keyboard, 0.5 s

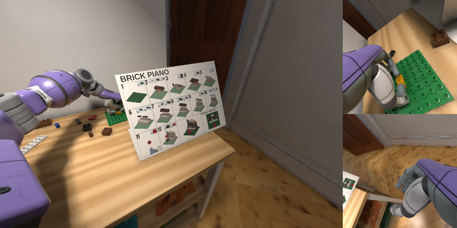R 475 127 42, -75 56 35, 64 48 59, 37, tips 15 21 124, 24 73 125, 6 72 125, -10 40 66. L -278 381 559, 1 100 -2, -85 0 -53, 11, tips 18 -28 107, 18 -64 108, 6 -44 64, -10 -43 56. Base. Head 35 35. Camera 398, 0 57 82, 100 0 0

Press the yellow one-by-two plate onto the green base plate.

L> f8 x11 thumb -1 1 0 middle 0 -1 -1 ring 0 -1 -1
